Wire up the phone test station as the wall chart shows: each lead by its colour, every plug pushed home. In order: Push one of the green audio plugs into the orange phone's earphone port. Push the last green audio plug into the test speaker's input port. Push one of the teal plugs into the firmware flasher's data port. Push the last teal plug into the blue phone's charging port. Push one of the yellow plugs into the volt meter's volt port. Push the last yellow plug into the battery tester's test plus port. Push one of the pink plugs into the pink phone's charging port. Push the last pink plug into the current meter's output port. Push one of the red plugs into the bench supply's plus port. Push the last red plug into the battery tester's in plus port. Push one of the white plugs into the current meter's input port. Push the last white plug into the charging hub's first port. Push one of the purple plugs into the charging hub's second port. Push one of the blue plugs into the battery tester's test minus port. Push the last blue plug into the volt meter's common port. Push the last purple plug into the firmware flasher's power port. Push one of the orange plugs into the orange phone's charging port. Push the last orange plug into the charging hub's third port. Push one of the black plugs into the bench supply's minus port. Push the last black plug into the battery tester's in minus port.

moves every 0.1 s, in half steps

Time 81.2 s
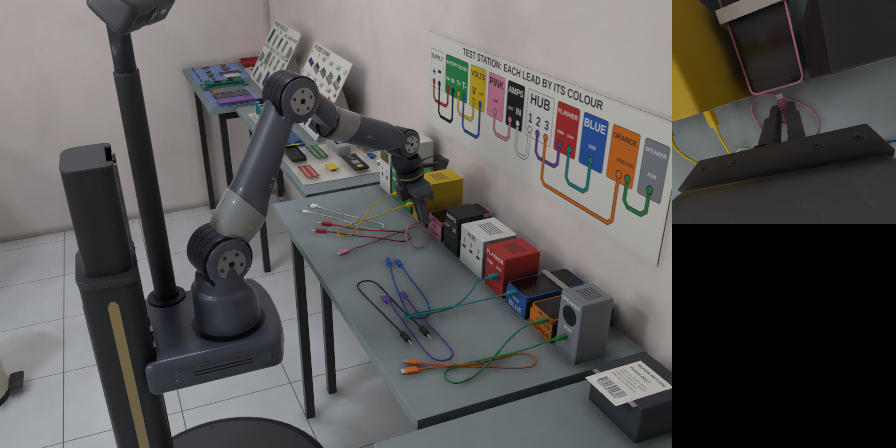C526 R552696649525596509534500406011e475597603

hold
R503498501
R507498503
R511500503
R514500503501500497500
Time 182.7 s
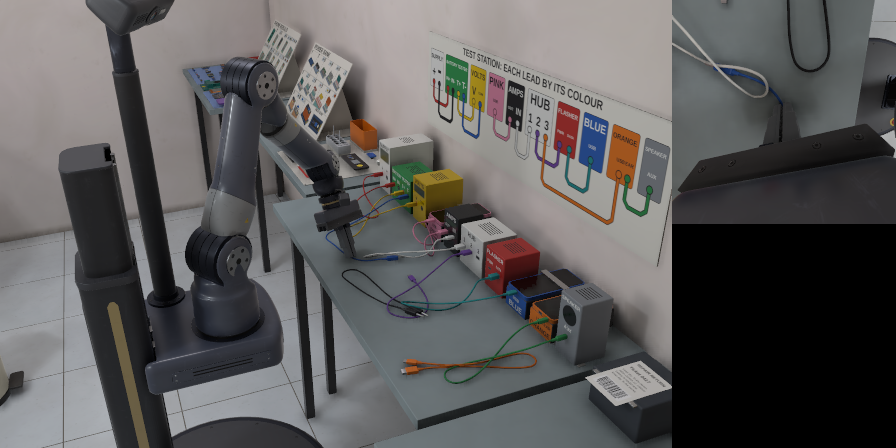C526 R504707627526591468423500437001e455589602

R498494513
R491486524
R483480534
R478484541
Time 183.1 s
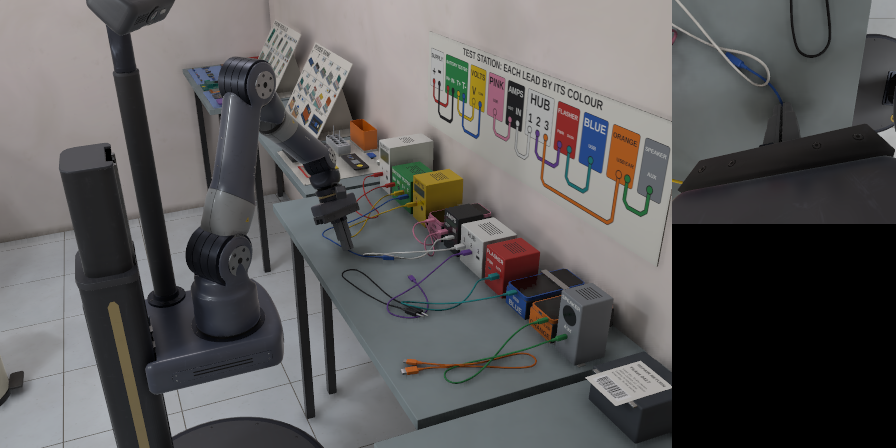C526 R502705634526591469423501437001e453589603

R478492546
R478496548
R477498547
R477500547
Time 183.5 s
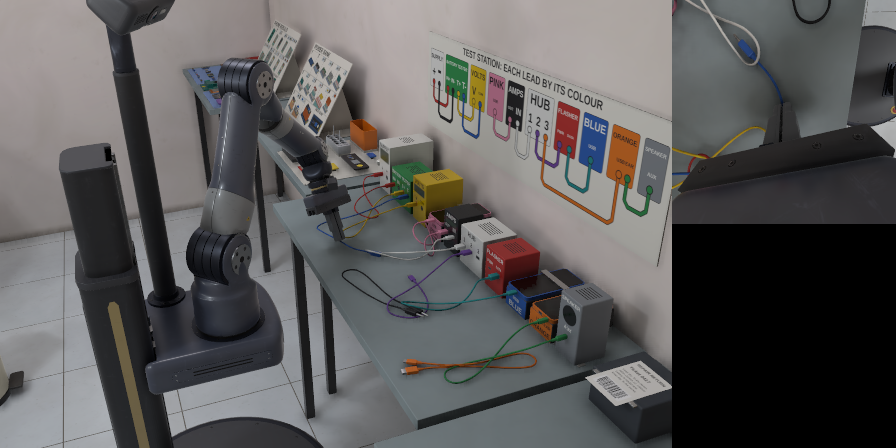C526 R496704644526591469423501437001e452591608

R478500546500500500500
R477502547
R477506544
R480508540
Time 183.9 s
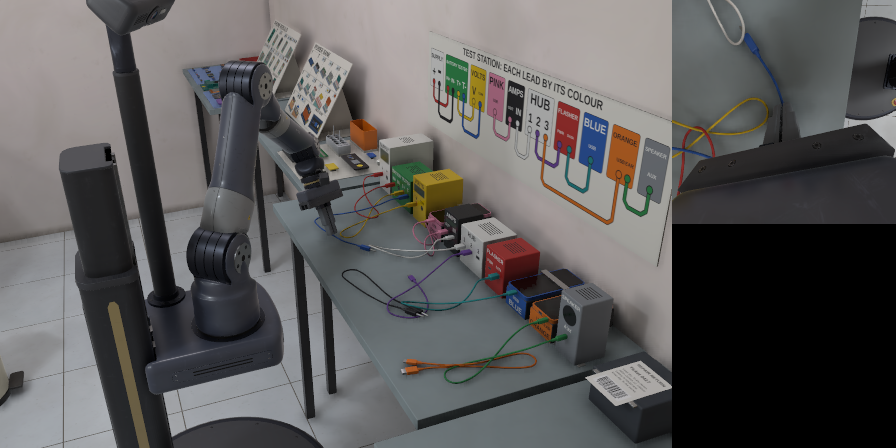C526 R491705654526591468423500437001e451593615

R485510533
R488508523
R492506514500500500523
hold
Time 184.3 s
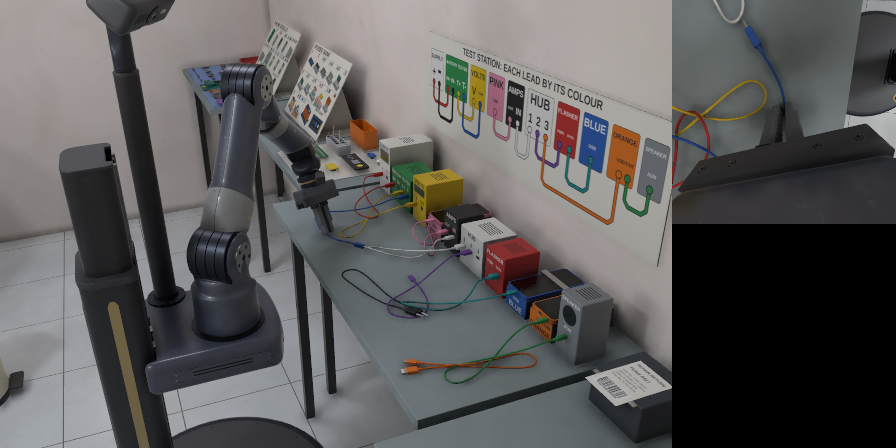C526 R489707659526591468423500437012e450596619

hold
hold
R499496498
R499482498
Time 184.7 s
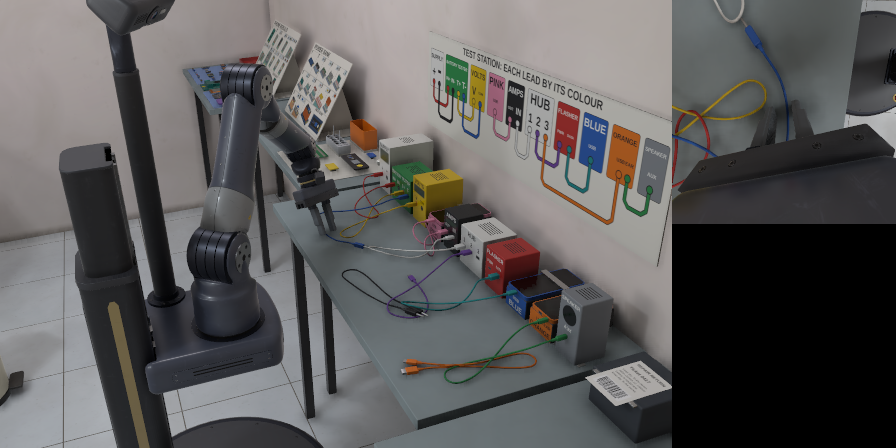C526 R489706659526591468423500437024e450596619

R502466496500502500500
R511442484502504499500
R523432465500506500497
R539458437500506500500
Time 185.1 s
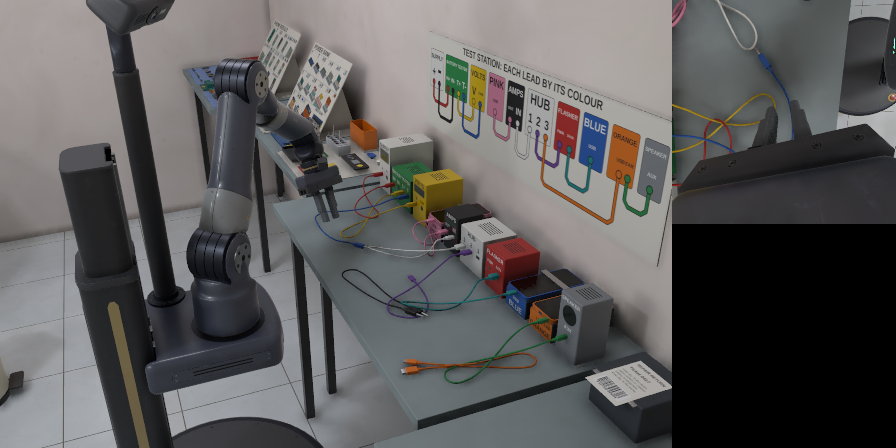C526 R493694654525591468421501439021e449591612

R553492417500506500500
R555506413500506500500
R547508427
R534508447497502499500
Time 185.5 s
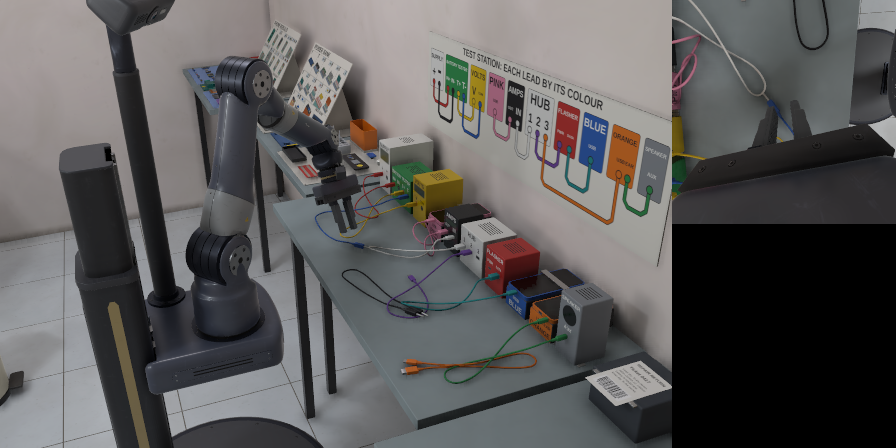C526 R504696638524591467419501442021e451588603

R520504467
R510502485
hold
hold
R501498497
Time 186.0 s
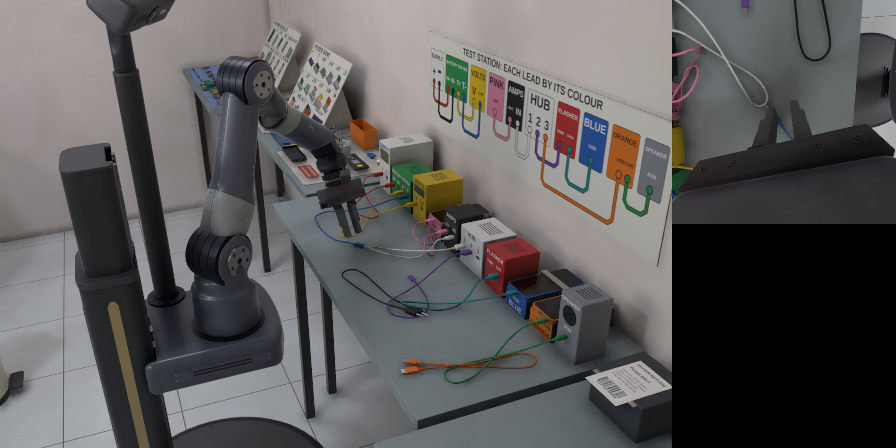C526 R506696635524591466418500442021e453588602

R501500497
R501506502502494499500
R504512507500486500500
R504514511500480500500
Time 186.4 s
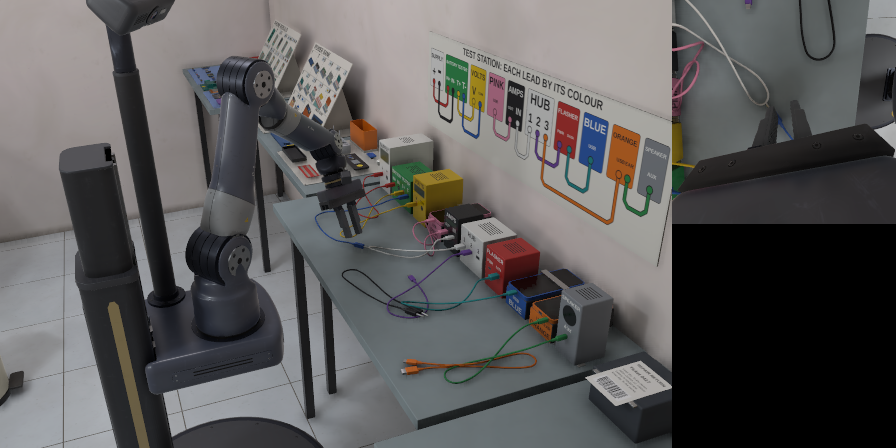C526 R506697635526591467421500438021e453589602

R507514515500474500500
R507514515500470500500
R508514516500472500500
R508514514500472500500
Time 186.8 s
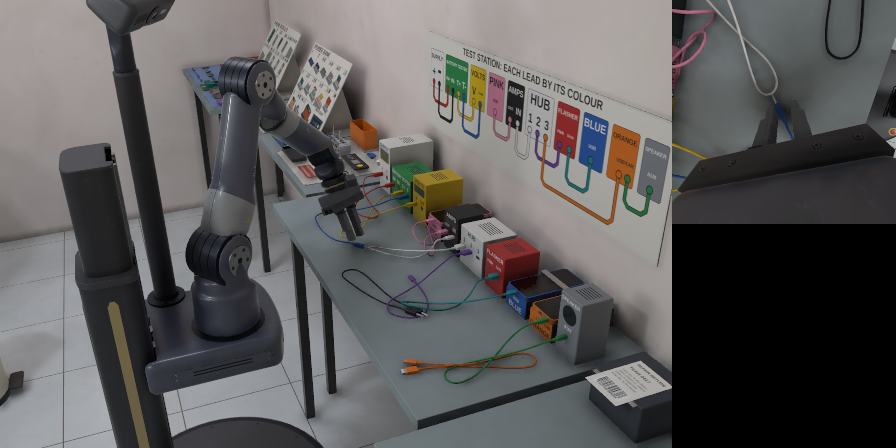C526 R508701639532591473435500424021e453589604

R507518512501474502500
R504524507503484501500
R502528503502494499500
R500522500
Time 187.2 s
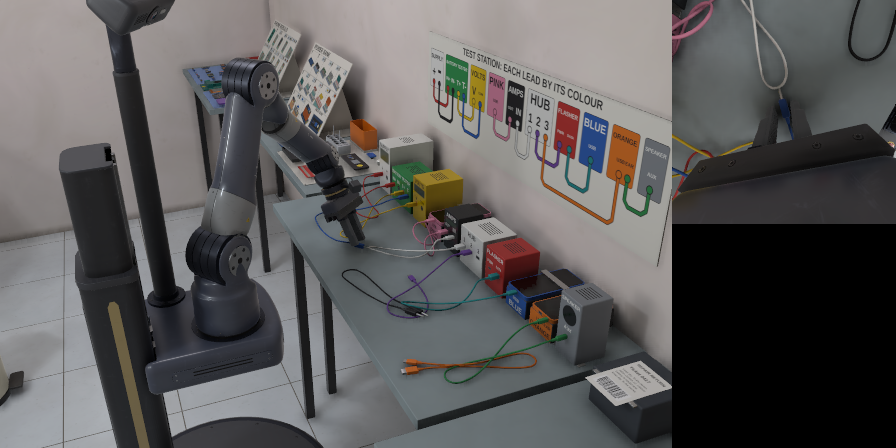C526 R509706641535591478446501416021e455590606

R499514498500500500500
R499506498
R499504498500500500479
hold
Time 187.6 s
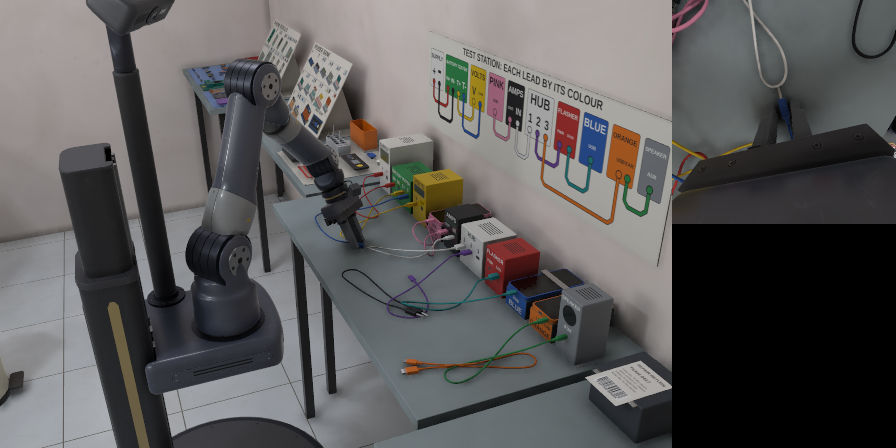C526 R509707641535591478446500416020e455591607

hold
hold
hold
hold
R503490501
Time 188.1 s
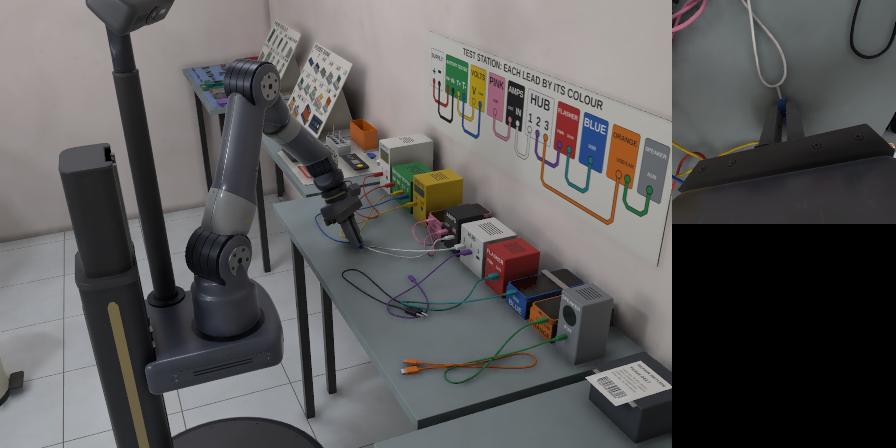C526 R509707641535591477446500416010e455591607

R501470502
R501438502
R503420505500498500500
R520430518500486500500
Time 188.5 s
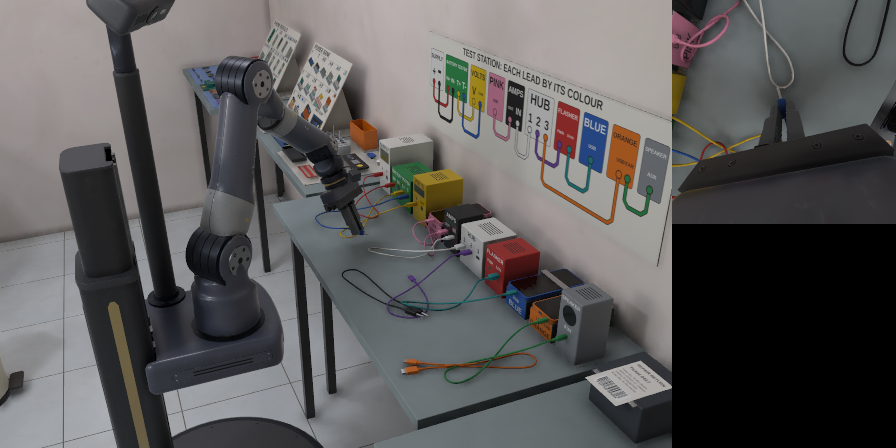C526 R509696642535591479447501415010e451588601

R540456532500472500500
R548480537500460500500
R547492535500452500500
R542498531499450498500
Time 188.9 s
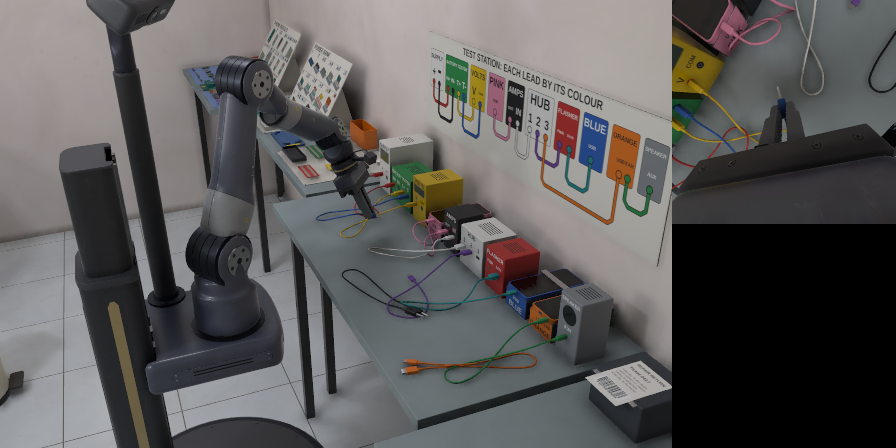C526 R518690650540591489472500404010e452588600

R542498531499448498500
R542498531500446500500
R544498530502446499500
R547502532502450499500
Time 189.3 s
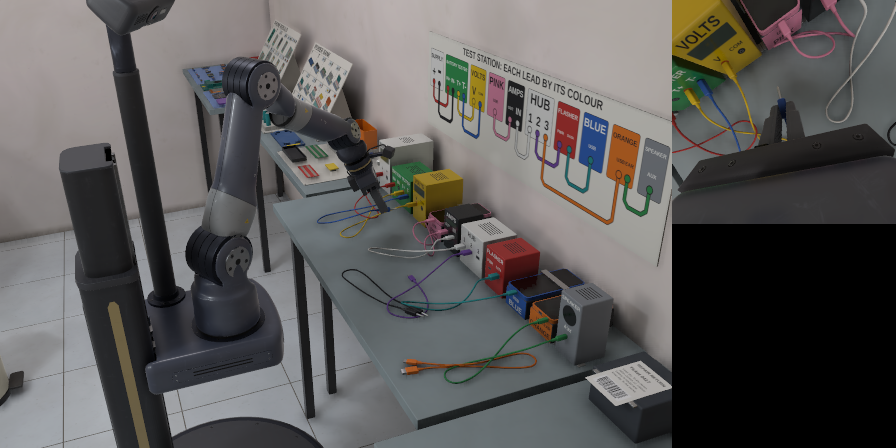C526 R528690657541591505511500401010e456589601

R550508533500454500500
R556518532500470500500
R556526527
R542526519502498499500
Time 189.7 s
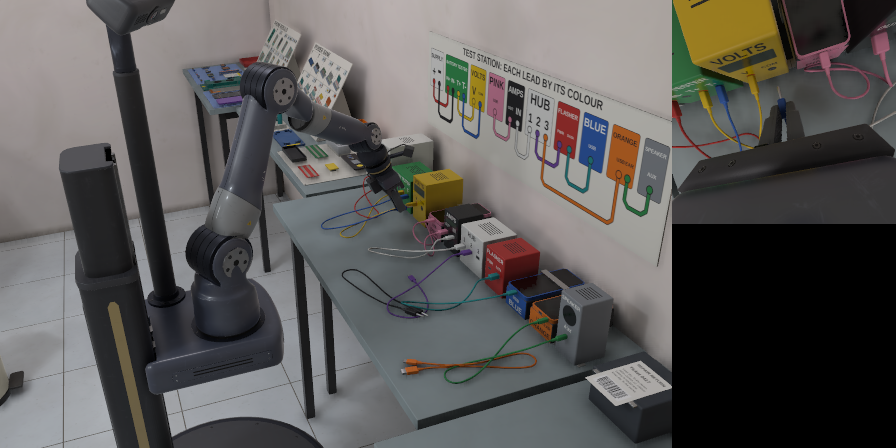C526 R540694664539591514533501406010e465594606

R524518509
R510506501
hold
R499498498
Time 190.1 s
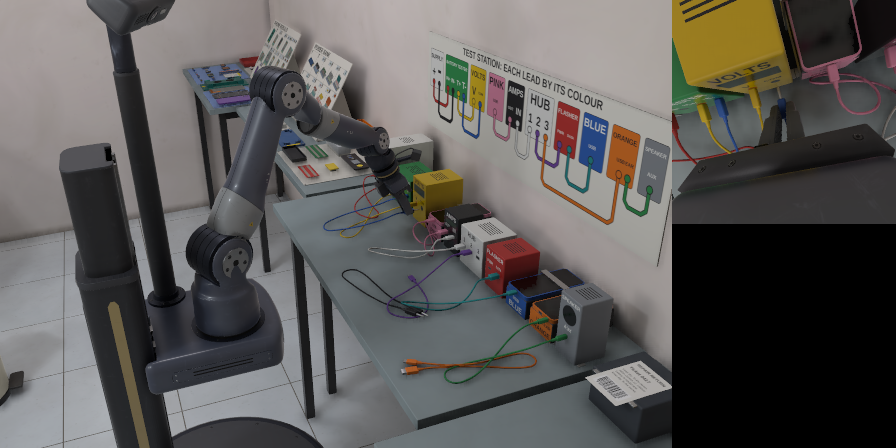C526 R543696665540591515533501406010e468596608

hold
hold
R503498501
R507498503
R512498504499498498500
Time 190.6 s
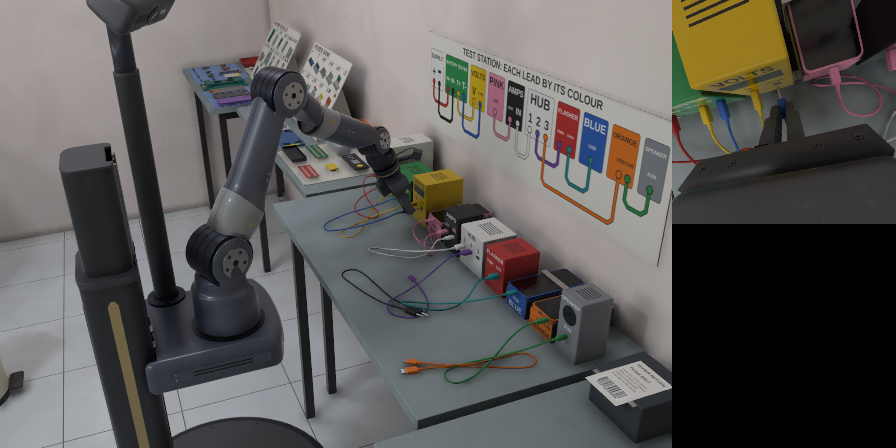C526 R544696666540591515533501406010e468596608

R516500504
R518500503
R520498507502500499500
R524500509505500492500
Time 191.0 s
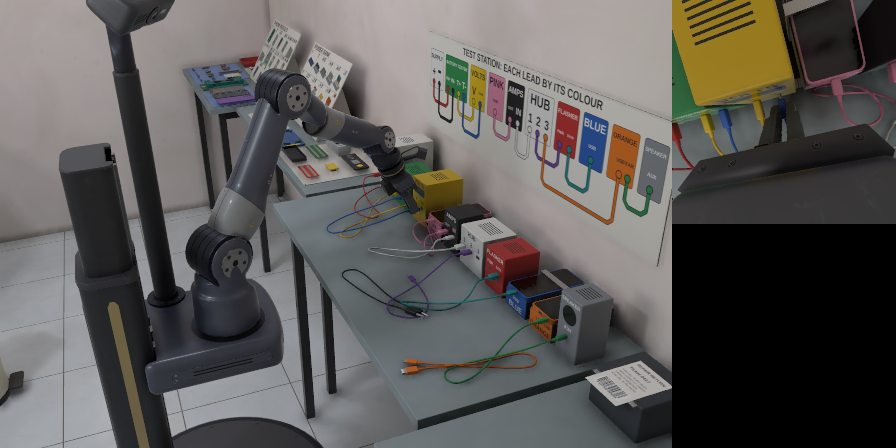C526 R547696667540590515534500406010e470598609

R527500510505500490500
R524498509500500500500
R521496508498500508500
R515498505501500502500
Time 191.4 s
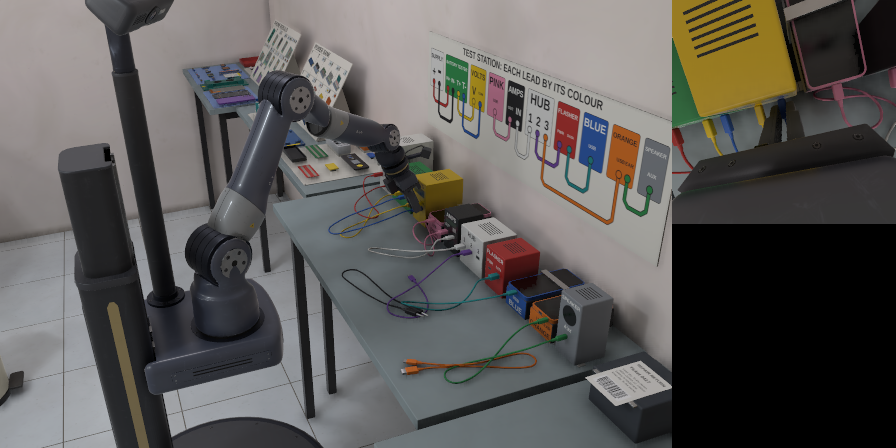C526 R549696667537592513533500406010e472599610

R515500505504498491500
hold
hold
R505498501504500495500
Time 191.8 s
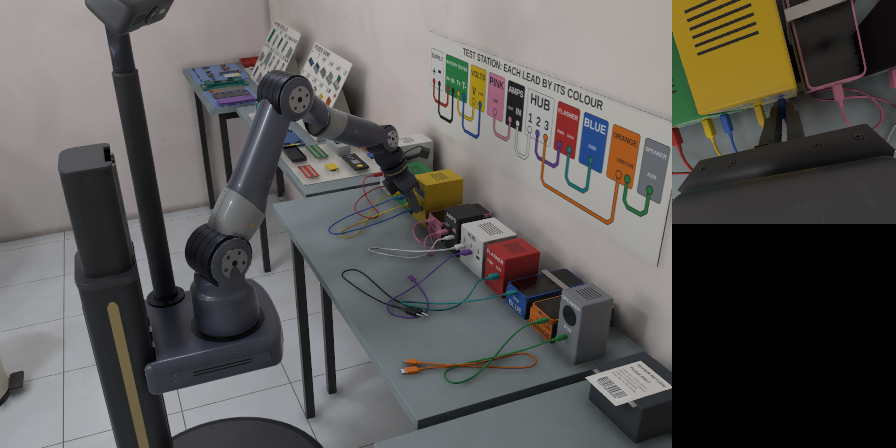C526 R549696667539591514534500406010e472599610

R497498499
R495498499
hold
R496498498
hold
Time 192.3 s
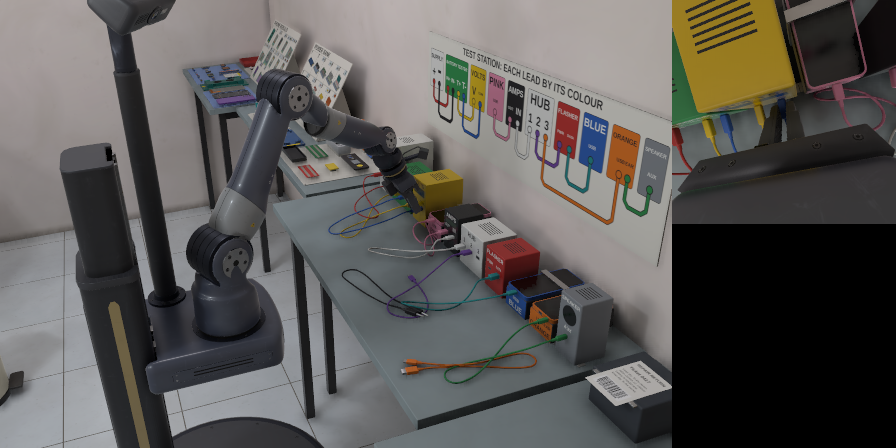C526 R549697667541590515533500406010e471598610

R496498498500500500510
R496498498500500500507
hold
hold
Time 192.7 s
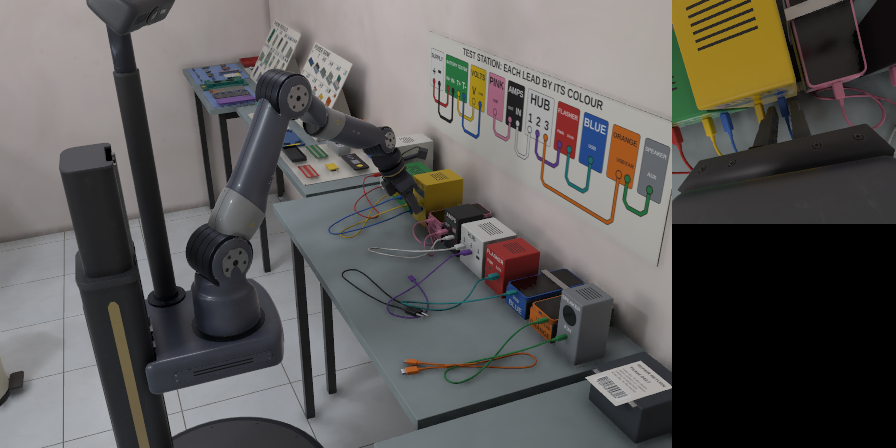C526 R548697667542590515533500406020e471598610

R499496498
R496482498
R493464492500498500500
R489444474500494500500
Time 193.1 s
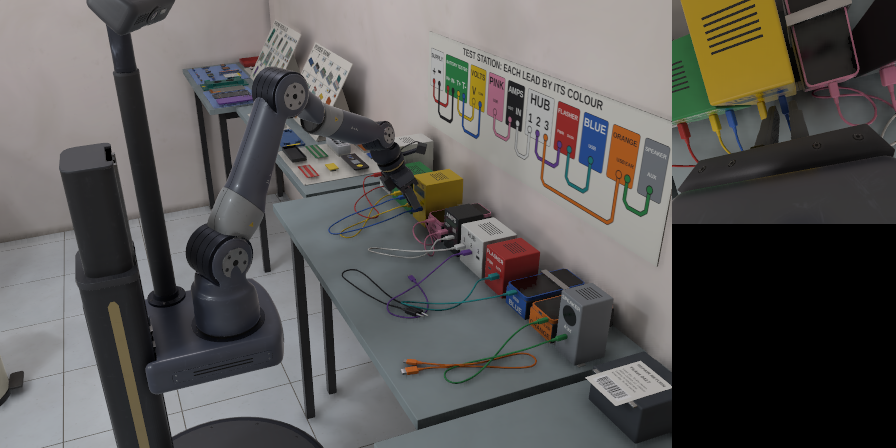C526 R547691666541590516535500406017e469596608

R486438450500488500500
R486456429501472502500
R487482419499456503500
R490496417498448501500
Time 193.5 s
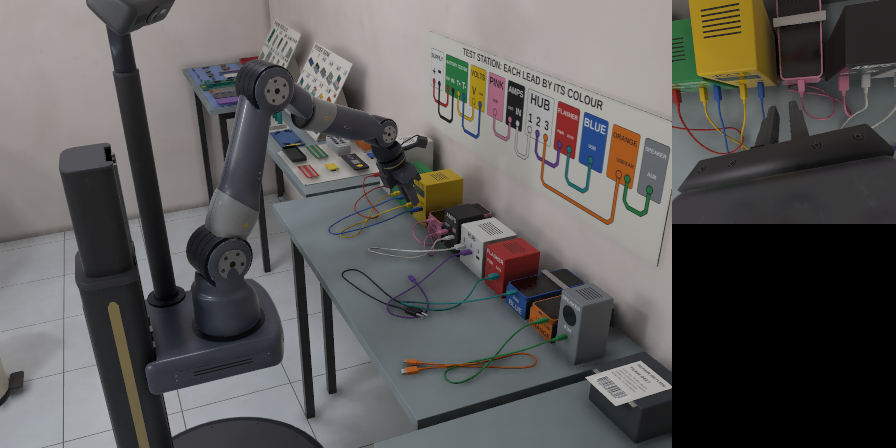C526 R545684651536590525556501417017e463590596

R489500420500444500503
R491500424498442501500
R491500426498440501500
R491500426498438501500
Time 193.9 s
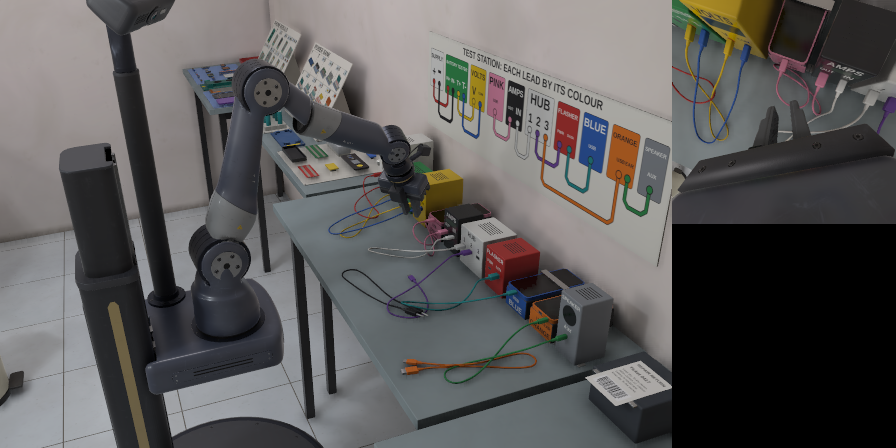C526 R543684635522590538586501449020e462588587

R492500428498440501500
R492500428498440501500
R492500428498440501500
R491500426500442500500
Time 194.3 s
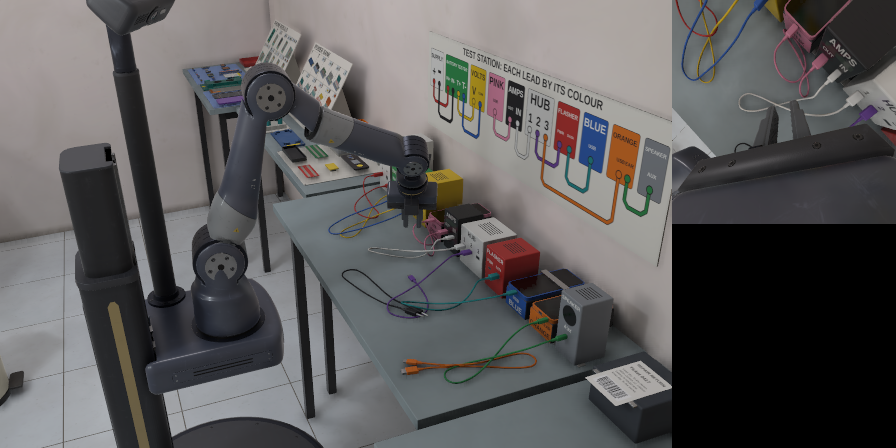C526 R541684619503590543600501491020e466588581

R491502424500444500500
R491504419498446501500
R491512419498450501503
R493534437500466500500
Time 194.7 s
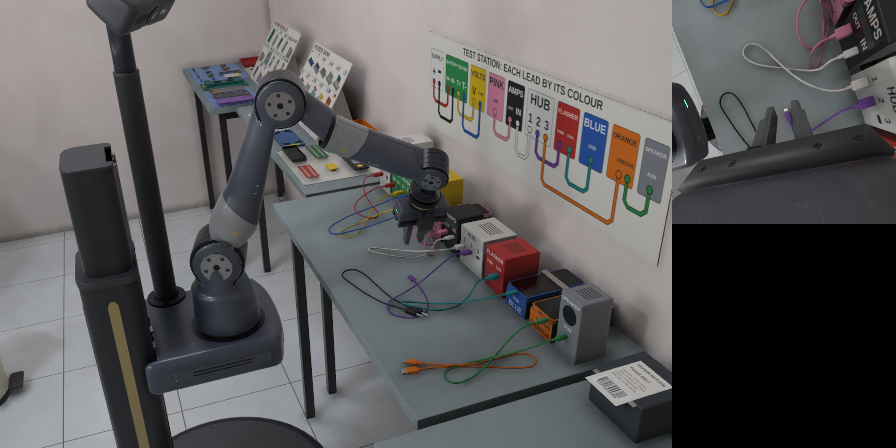C526 R540686602487590541596501528023e472591576

R494554455498482501500
R496552474
R498534492
R497518499499500498500
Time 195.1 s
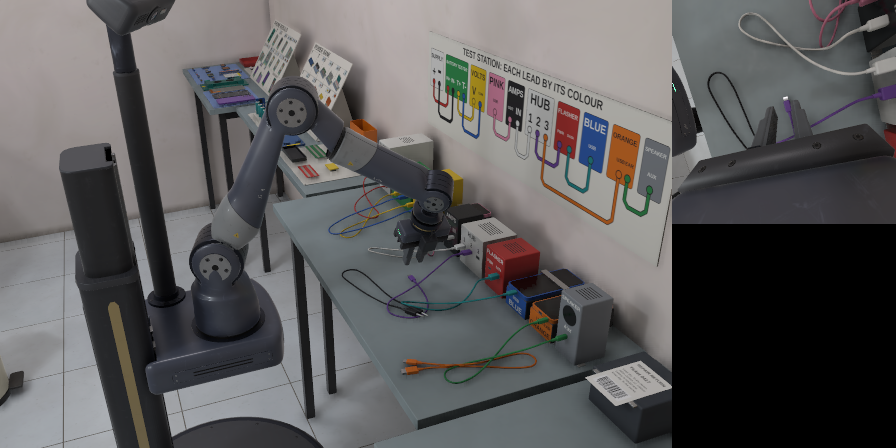C526 R539696598485590540594501533023e478594575

hold
R500498500
hold
R500500500
R500510500
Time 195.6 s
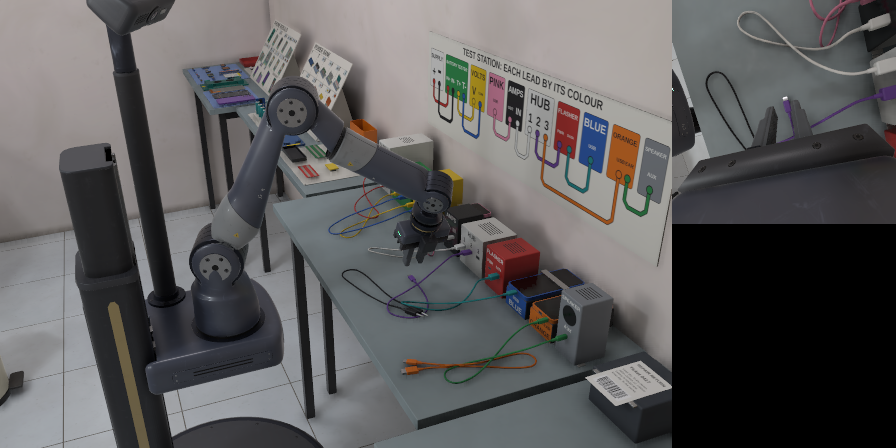C526 R539696598485591540594501533023e478594575

R500522500
R500532500500502500500
R499536498
R499536498
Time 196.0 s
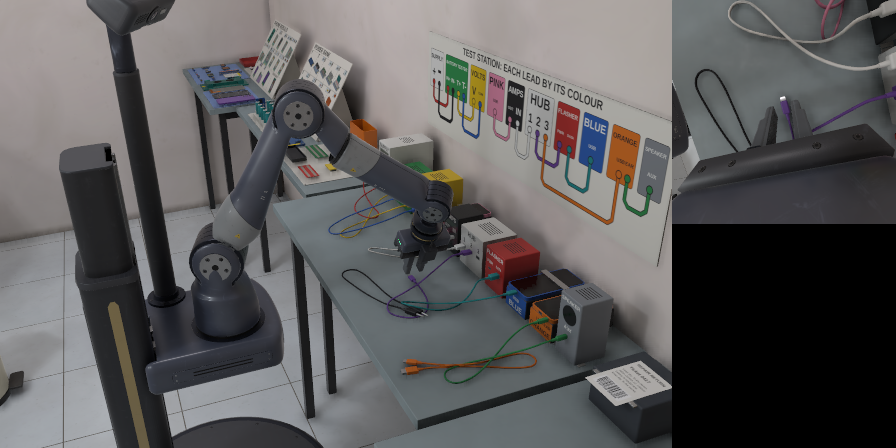C526 R539702598485591540595501533023e481596575

R499530498
R500518500
R500510500
hold
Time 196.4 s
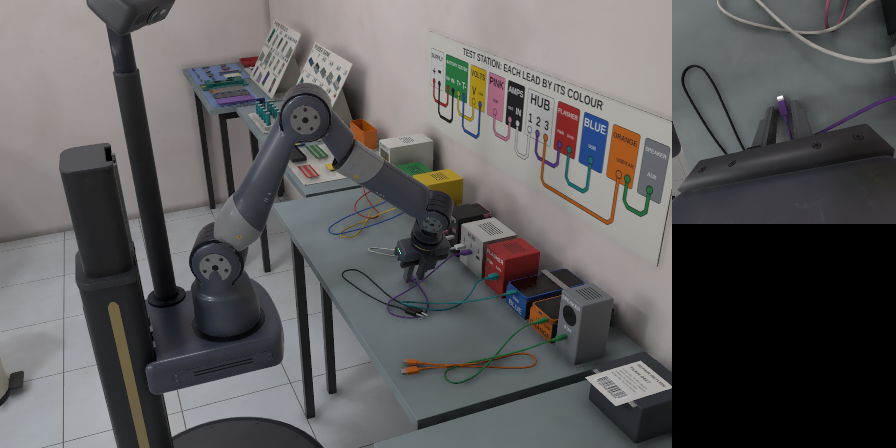C526 R540707598486591540595501532023e484598575

hold
R499502498500500500477
hold
hold
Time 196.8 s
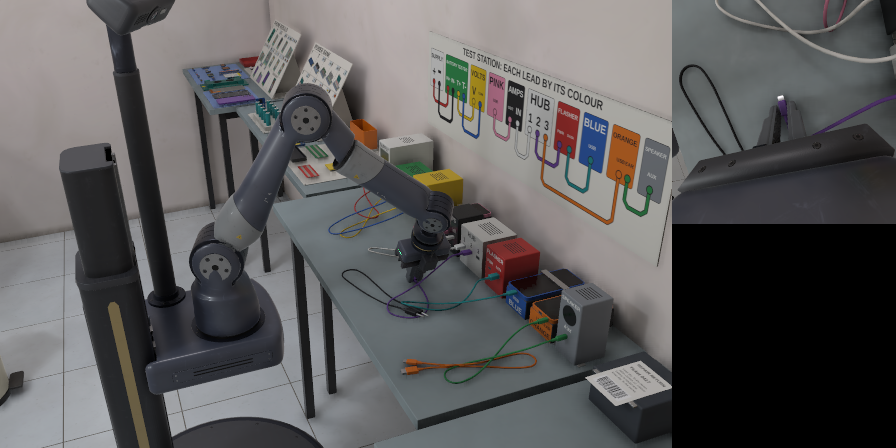C526 R540707598486591540595500532011e484598575

R496500500
hold
hold
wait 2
R499486498
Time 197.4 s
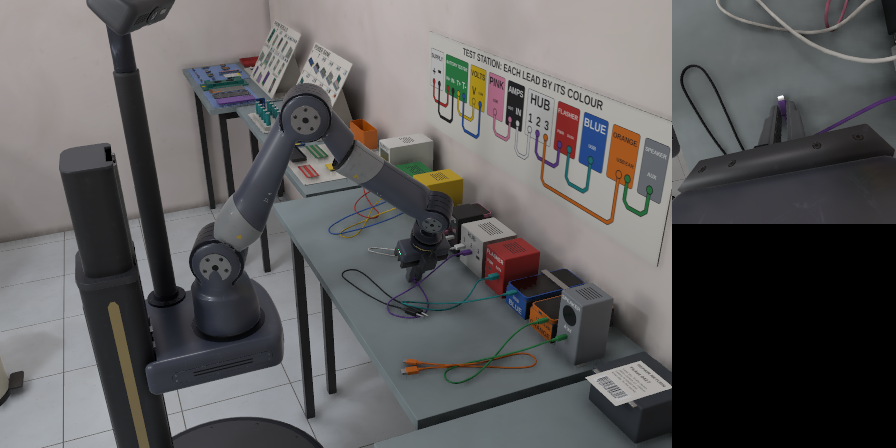C526 R540707598486591540595501532011e484598575

R501466497
R505438492
R510420489500504500500
R523432484500520500500
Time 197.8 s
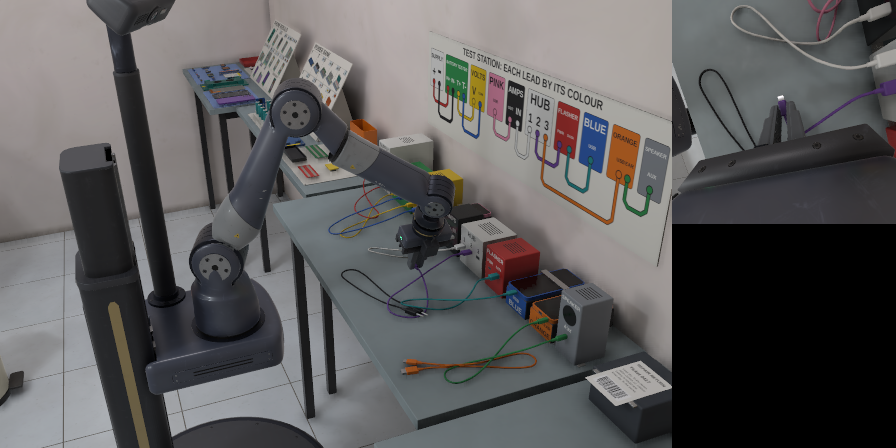C526 R541695597486591540595501531011e478594574

R536460478500538500500
R538482477500550500500
R531492482500556500500
R527496484501558497500
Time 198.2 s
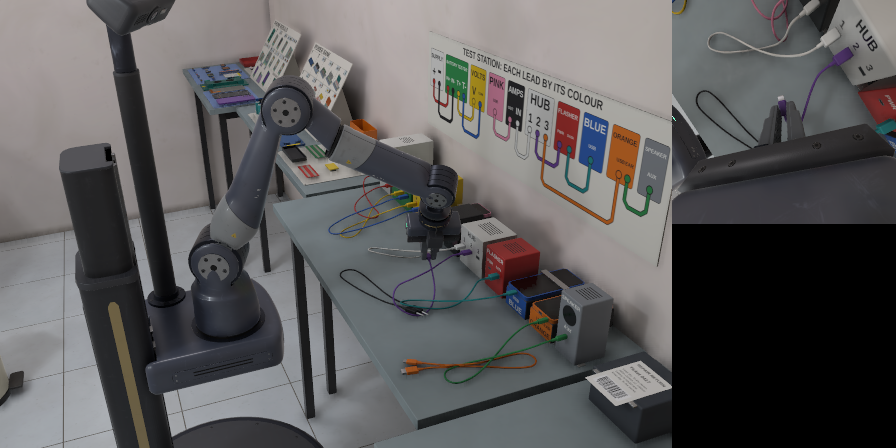C526 R548690592500591542600501497011e475593572

R527498484501560497500
R527498484500560500500
R526498485500560500500
R526496485499560498500
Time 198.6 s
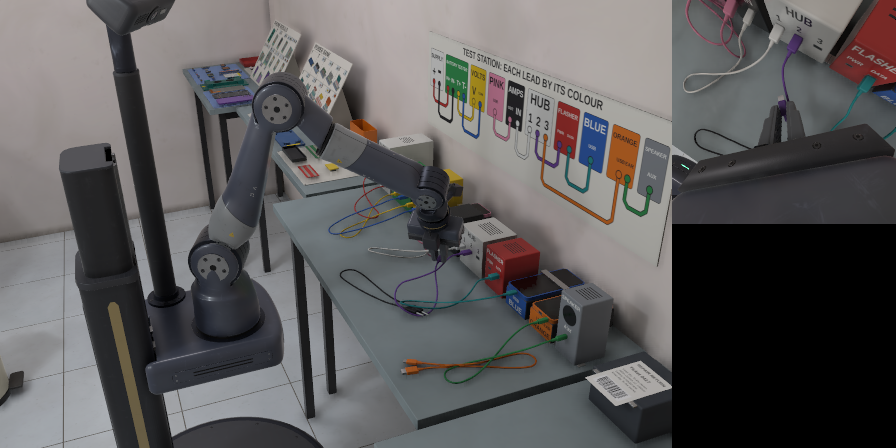C526 R554690589519590538589501454011e472591572

R526496485499560498500
R527498484500560500500
R530500484500560500500
R534502487499560498500
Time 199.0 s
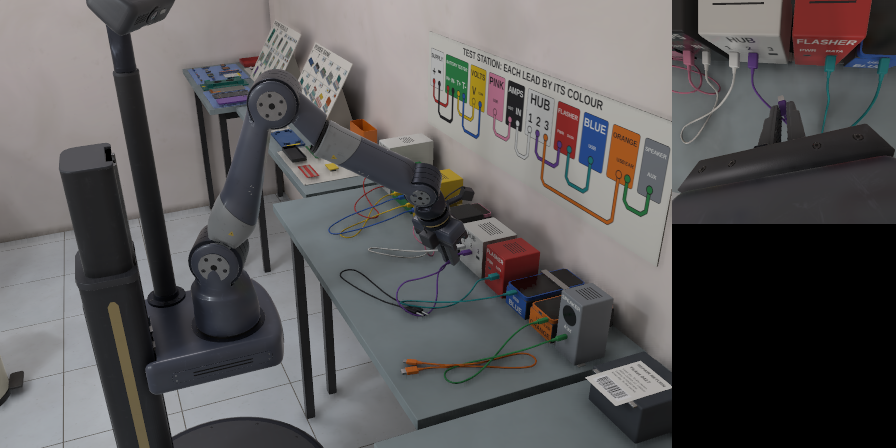C526 R561689585533591526559501420011e470590573

R539506488499556498500
R551516493500538500500
R557524498500516500500
R543524502
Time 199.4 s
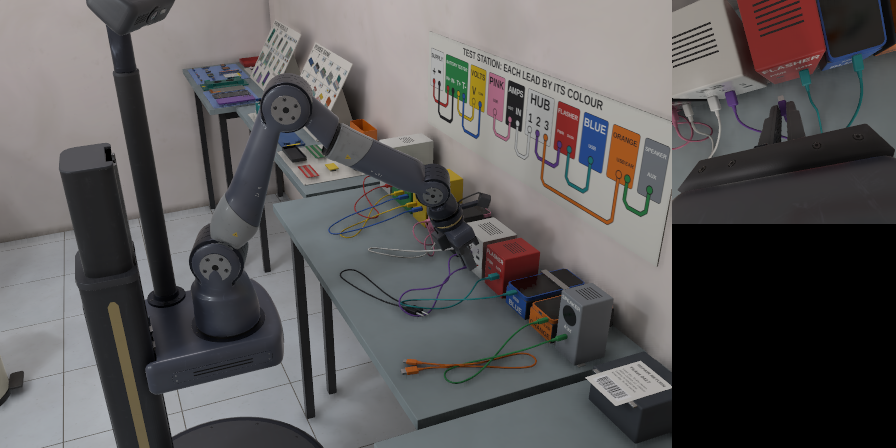C526 R571693584539591515534501406011e477593575

R526518505
R512508504
hold
hold
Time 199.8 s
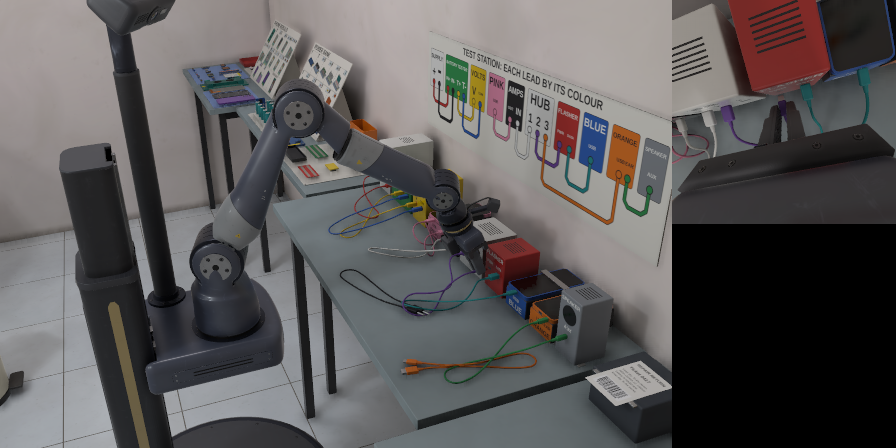C526 R575696585539591515534501406011e481595575

hold
R502500499
R505500501
R511500503501502497500
R514498503
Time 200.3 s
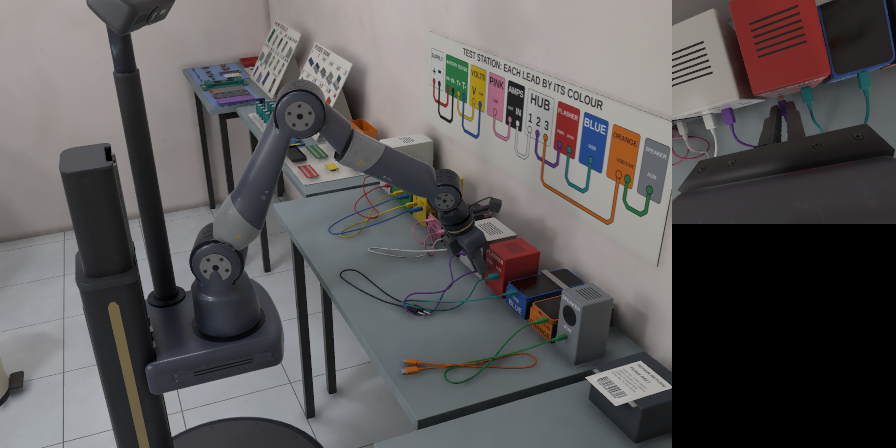C526 R576696585540590515534501406011e481596575

R519500508503500493500
R524500509504500491500
R523498507501500497500
R516496504496500509500
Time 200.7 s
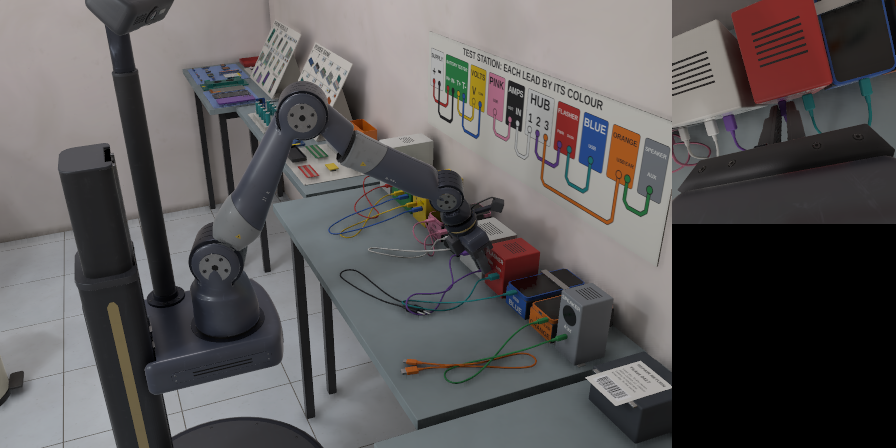C526 R578696586540590515534501406011e483597576

R515498505499500503500
R515500505503500489500
hold
hold
